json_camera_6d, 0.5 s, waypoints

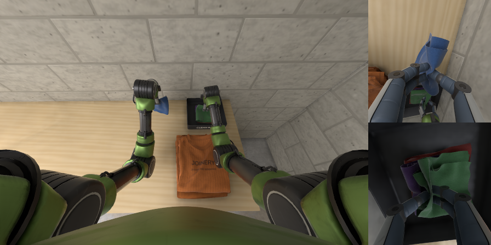R 155 -106 909, 0 54 84, -6 84 -54, 0, tips 0 -8 143, 12 9 145, -12 9 145. L -160 -134 725, 0 29 96, -7 -95 29, 0, tips 0 6 143, 12 -9 145, -12 -9 145. Base. Head 0 58. Camera 771, 0 -53 -85
{"right": {"position": [0.155, -0.106, 0.909], "rotation": [0.998, 0.044, -0.033, -0.055, 0.841, -0.538], "gripper": 0.000, "thumb": [0.000, -0.008, 0.143], "index": [0.012, 0.009, 0.145], "middle": [-0.012, 0.009, 0.145]}, "left": {"position": [-0.160, -0.134, 0.725], "rotation": [-0.998, 0.066, -0.019, -0.068, -0.954, 0.291], "gripper": 0.000, "thumb": [0.000, 0.006, 0.143], "index": [0.012, -0.009, 0.145], "middle": [-0.012, -0.009, 0.145]}, "base": [0.000, 0.000, 0.000], "head": [0.000, 1.011]}

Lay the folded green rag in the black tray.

{"right": {"position": [0.155, -0.106, 0.917], "rotation": [0.998, 0.045, -0.033, -0.055, 0.847, -0.529], "gripper": 0.000, "thumb": [0.000, 0.002, 0.138], "index": [0.012, 0.000, 0.142], "middle": [-0.012, 0.000, 0.142]}, "left": {"position": [-0.160, -0.134, 0.725], "rotation": [-0.998, 0.066, -0.019, -0.068, -0.954, 0.291], "gripper": 0.000, "thumb": [0.000, -0.007, 0.137], "index": [0.012, 0.002, 0.140], "middle": [-0.012, 0.003, 0.140]}, "base": [0.000, 0.000, 0.000], "head": [0.000, 1.012]}
